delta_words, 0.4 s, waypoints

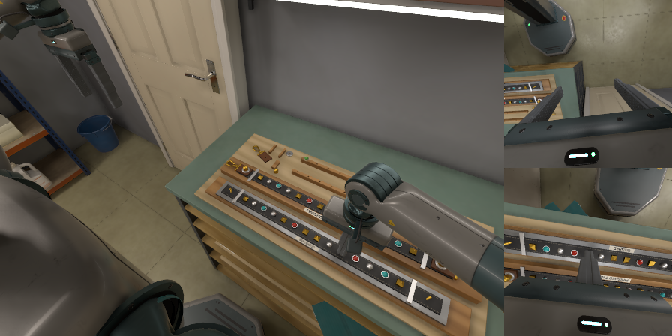R 180 609 256, 0 100 1, -82 0 57, 0. L -445 332 591, 0 100 0, -86 1 51, 128. Base. Camera 666, -6 74 67, 100 8 0

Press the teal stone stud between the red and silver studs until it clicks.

R right 1 down 11 near 1 tipnear 1 L right 4 away 1 tipaway 0 B500500500
